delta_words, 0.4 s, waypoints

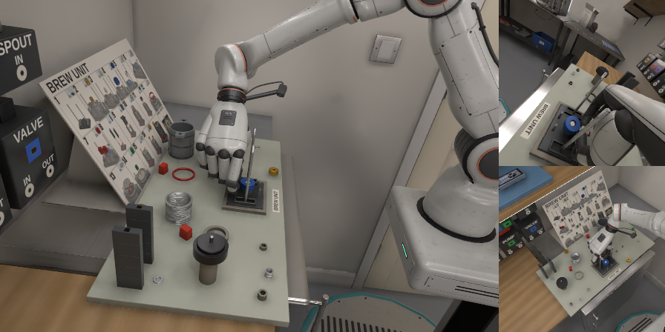R 22 456 668, 10 99 -5, -14 -4 -99, 0, tips 24 52 154, 26 80 157, 10 63 89, -14 60 80, -31 60 72. Base. Camera 1342, 6 51 86, 99 -12 0

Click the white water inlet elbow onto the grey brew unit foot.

R down 6 tipaway 0t504526486i506476483m500500500r500500500l501499501 B500500500
